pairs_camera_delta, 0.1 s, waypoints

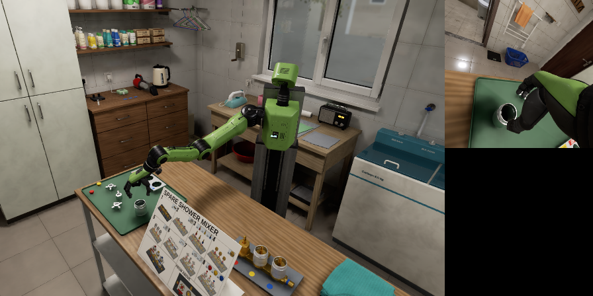R -389 215 1350, -3 88 47, -98 5 -16, 64, tips 15 7 124, 24 86 126, 6 86 125, -10 40 66. Base. Camera 1775, 3 -88 -47

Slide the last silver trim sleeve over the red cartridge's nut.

position x=-2 y=+36 z=+19 rotation rx=+0.0 ry=+0.1 rz=+0.2 grip=+1 thumb thumb_x=+0 thumb_y=+0 thumb_z=+0 index index_x=+0 index_y=+0 index_z=+0 middle middle_x=+0 middle_y=+0 middle_z=+0 ring ring_x=+0 ring_y=+1 ring_z=-1 | base forward=+0 left=+0 turn_left=+0.0
